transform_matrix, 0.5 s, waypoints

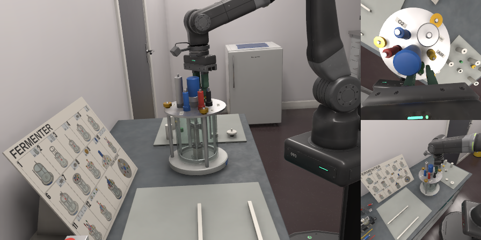R 451 -210 238, 0 1 -100, 18 -98 -1, 25. Base. Camera 985 719 512, -41 -85 -32, -89 46 -8
matrix: 0.984 0.178 -0.002 0.451 0.178 -0.984 0.009 -0.210 0.000 -0.009 -1.000 0.238; gripper: 0.025
base: 0.000 0.000 0.000

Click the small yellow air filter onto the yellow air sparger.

matrix: 0.984 0.178 -0.003 0.451 0.178 -0.984 0.005 -0.212 -0.002 -0.005 -1.000 0.278
